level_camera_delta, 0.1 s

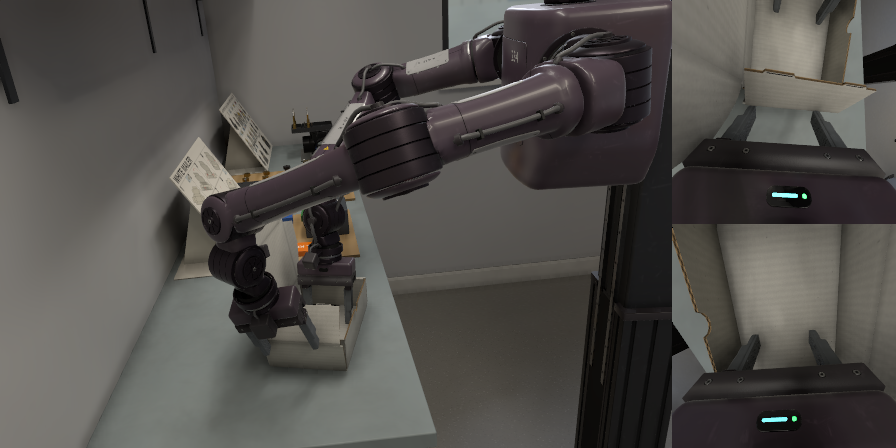R -65 599 971, -4 99 -16, -98 0 21, 70. L -126 541 795, 24 92 30, 96 -19 -18, 80. Base. Camera 1476, -3 38 92, 100 8 0

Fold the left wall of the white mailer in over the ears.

R501513500500500502501 L503497507502492488499 B500500500
